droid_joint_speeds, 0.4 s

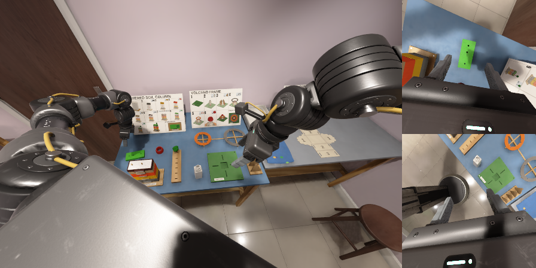R joints 108 9 -86 122 -68 12 -66, 371 35 483, -3 33 -94, 100 8 0, 74. L joints 51 71 -70 74 -84 -22 44, 347 675 193, -22 26 -94, 75 66 0, 74. Torso joints 929. Base. Head 28 50. Camera 116 36 841, 57 30 -76, 47 -88 0

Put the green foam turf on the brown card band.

[0.01, 0.00, 0.01, 0.02, 0.00, 0.00, 0.02, 0.33, -0.07, -0.16, -0.32, -0.28, 0.43, 0.09, -0.12, 0.33, -0.003, 0.000, 0.000, 0.002, 0.00, 0.00]
